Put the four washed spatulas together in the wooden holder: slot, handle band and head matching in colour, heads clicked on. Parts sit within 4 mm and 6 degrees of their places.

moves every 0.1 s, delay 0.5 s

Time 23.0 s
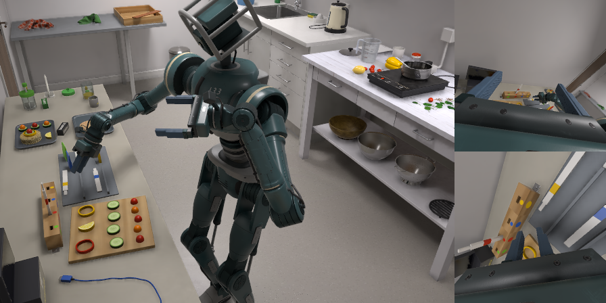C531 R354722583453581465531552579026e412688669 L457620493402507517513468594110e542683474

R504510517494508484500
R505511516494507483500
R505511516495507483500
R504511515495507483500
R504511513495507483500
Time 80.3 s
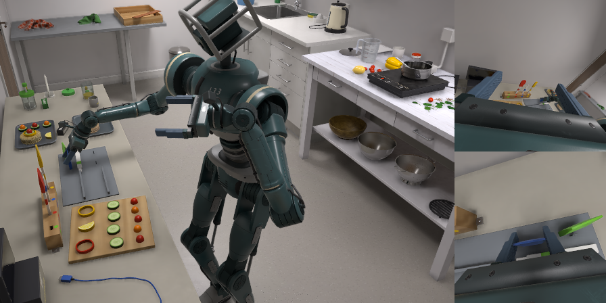C531 R323736627443579477462500593051e422693673 L457620493402507517513468594110e542683474

R500494500
R500488500
R501478499
R501469497
R505465491
R509467483
R514468473
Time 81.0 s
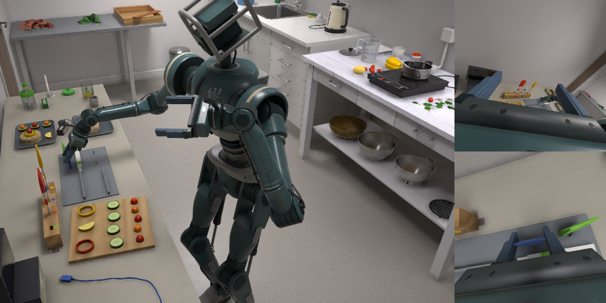C531 R323735627443579477462500593051e422692674 L457620493402507517513468594110e542683474

R518468466
R519466463500499500500
R518463464
R517461465
R517461465
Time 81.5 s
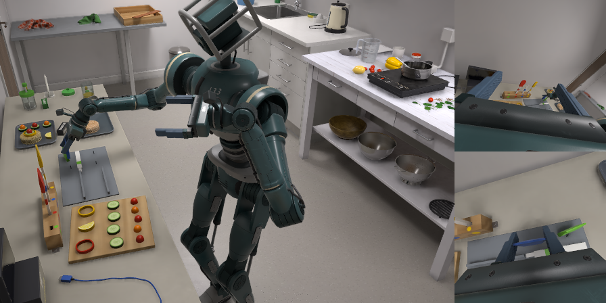C531 R326719622443579477462500593051e419688676 L457620493402507517513468594110e542683474

R517461464
R515462463
R511465459
R506471454500499500500
R499481450
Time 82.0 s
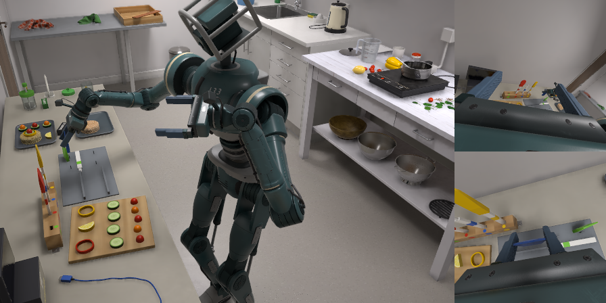C531 R336700603443579477462499592051e410686669 L457620493402507516513468594110e542683474

R492491448
R485502448
R481510451499499500500
R480515458
R482516468
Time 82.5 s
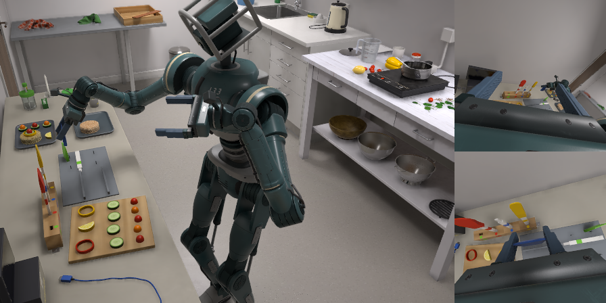C531 R342683582444579477461499592051e397683647 L457620493402507516513468594110e542683474

R486512479
R491509487
R495504494
hold
hold
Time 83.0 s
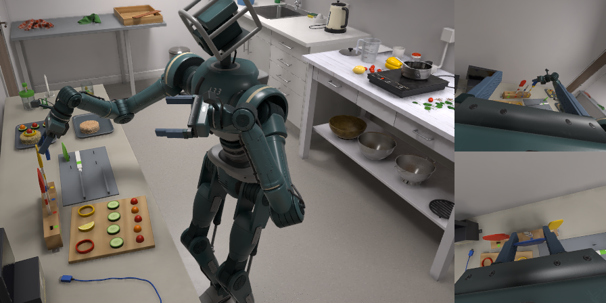C531 R334686557444580476461500592051e393682626 L457620493402507516513468594110e542683474

hold
hold
hold
R500504501
R499507502500499501500
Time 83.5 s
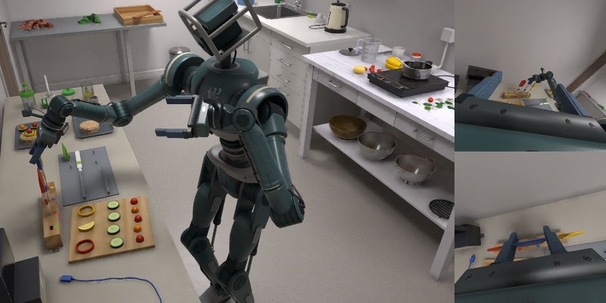C531 R330689552444579476460500592054e393682623 L457620493402507517513468594110e542683474

R499508502
R499508501
R500508500
R500509500
R500509500
R500509500
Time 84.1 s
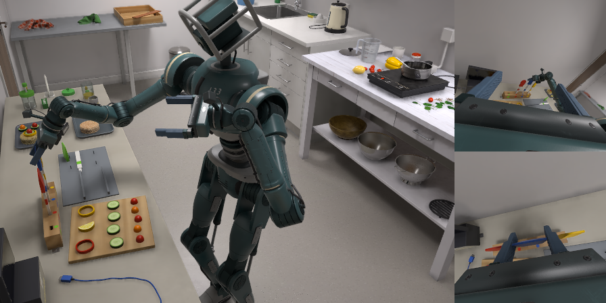C531 R330691552444579475460500592055e394683624 L457620493402507517513468594110e542683474

hold
hold
R500501500
hold
R500502501
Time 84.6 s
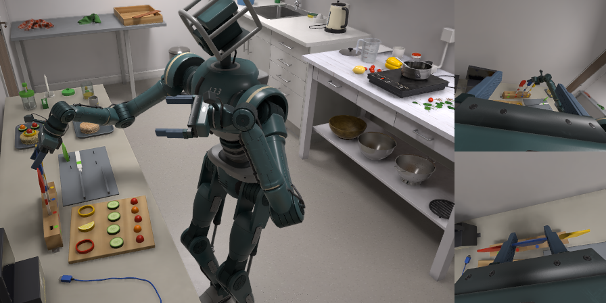C531 R330695552444579475460500591055e395685625 L457620493402507517513468594110e542683474

R500504501
R500507501
R501509501501500499500
R501512501
R501515501501500498500
R501515502502500498500
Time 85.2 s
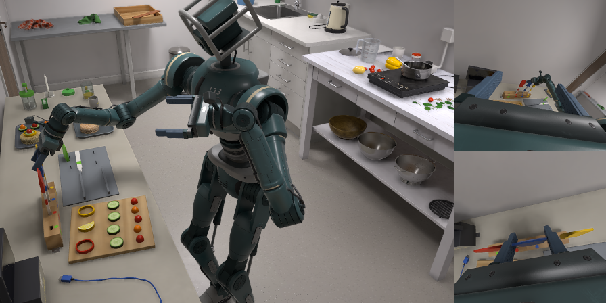C531 R330697553444579475460500591055e395685626 L457620493402507517513468594110e542683474

R502516502
R501519502503500497500
hold
hold
R500516502503500497500
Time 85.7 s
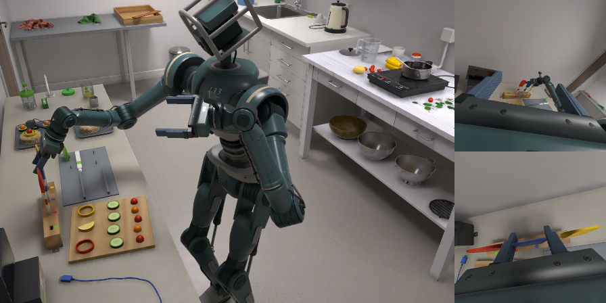C531 R330699553444579475460500591055e396686626 L457620493402507517513468594110e542683474

R500513502502500498500
R499507501501500499500
R498501501501500500500
R498498500
R499495500
hold
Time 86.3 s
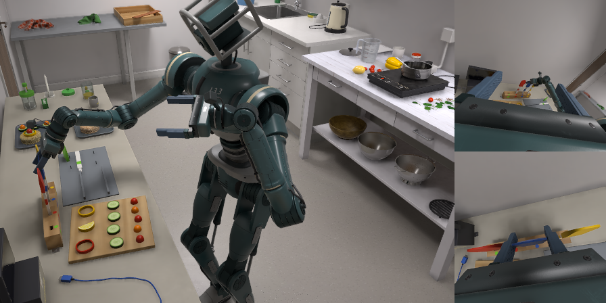C531 R330699553444579474459501591055e396687626 L458620493402507517513468594110e542684474

R500497500
hold
hold
R500501500
R500502501
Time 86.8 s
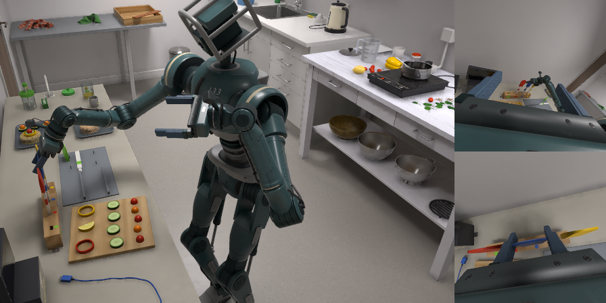C531 R330698553444579475459500591055e396686626 L457620493402507517513468594110e542683474

R500504501
R500503501500500500515
R500502501501500500500
R500501500
hold
R501500500
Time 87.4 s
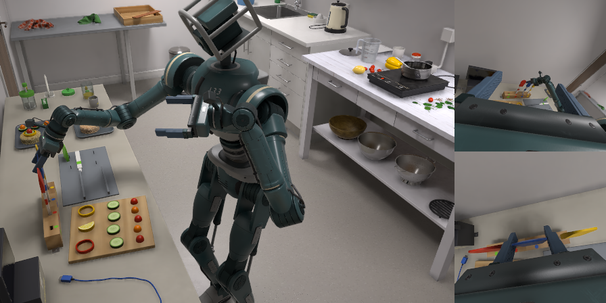C531 R330699553444579475459500591055e396686626 L457620493402507517513468594110e542683474

R504497502
R509493504
R517487508
R522483511
R520486513501498501500e499498516
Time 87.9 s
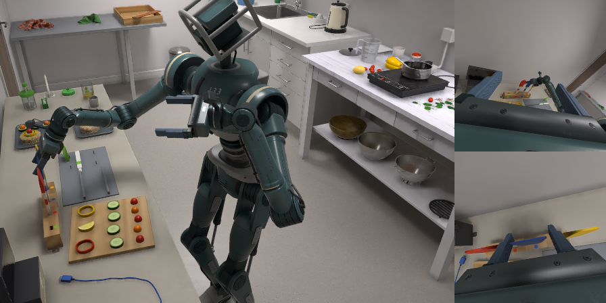C531 R330699553444579476459499591070e396686626 L457620493402507517513468594110e542683474

R514492516504496501500
R506501520508492502500
R500507524510489504500
R497512527512487504500
R496514529513486504500
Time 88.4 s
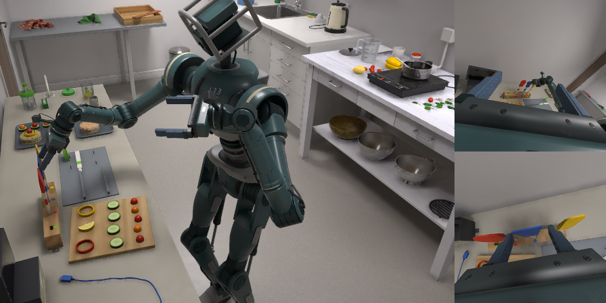C531 R338694557444579475459499591070e396687631 L457620493402507517513468594110e542683474

R496515530514487503500
R497517530514488503460
R497518529515488502500
R497519529515488501500
R497518529515489501500
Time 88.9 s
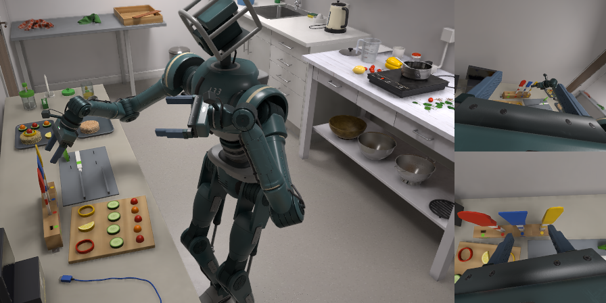C531 R339696568443579479444482581070e397684645 L457620493402507517513468594110e542683474

R497519529516489501500
R498520529516489501500
R497519528516490501500
R498519528516490500500
R497519528516490499500
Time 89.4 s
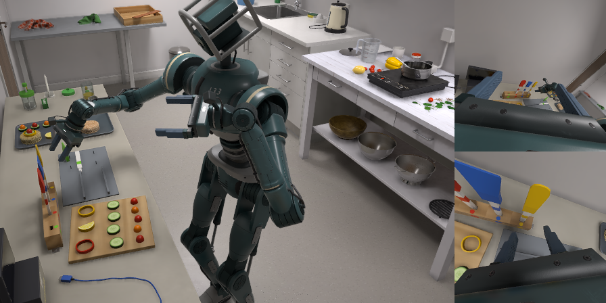C531 R337705584443581487430460559044e399679658 L457620493402507517513468594110e542683474

R498520527516490498500
R498519526516491496500
R498518526516491495500
R499517524516491494500
R499517524516492493500
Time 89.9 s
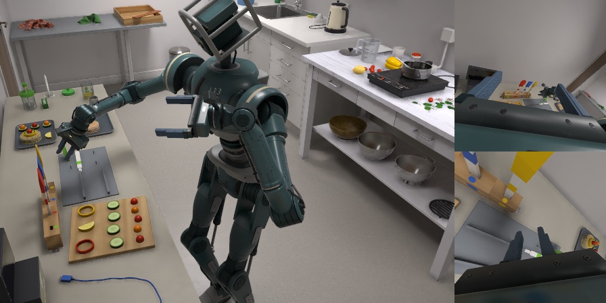C531 R336715599443582500422446530030e400675666 L457620493402507517513468594110e542683474

R499516522516493492500
R500516521516493491500
R500515520515493490500
R500514520515494490500
R500513519515494490500
